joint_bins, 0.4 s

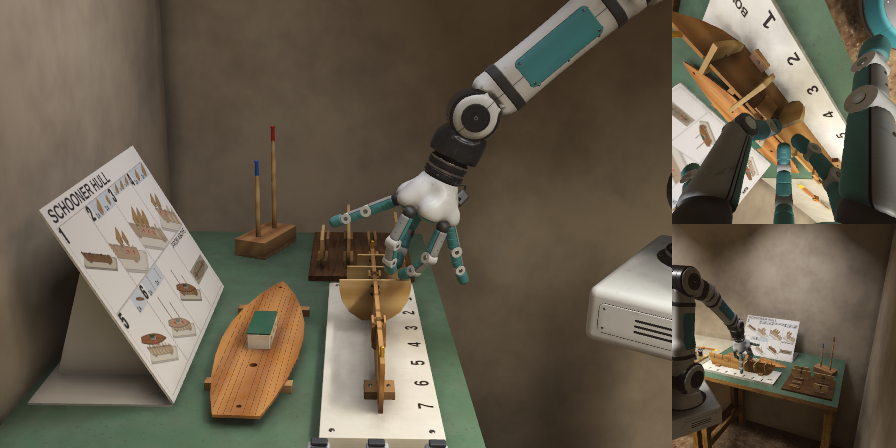R joints -36 0 132 1 25 -91, 436 279 123, 32 24 -92, -60 80 1, 19, tips 0 -18 146, 109 -35 133, 10 14 147, -10 14 146, -112 -36 130. Torso joints 574. Base. Camera -173 1214 517, 59 -76 -28, -79 -62 1

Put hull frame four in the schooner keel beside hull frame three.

136 121 116 106 146 170 31 128 128 128 128 128 128 128 128 128 128 128 128 128 128 128 128 128 128 128
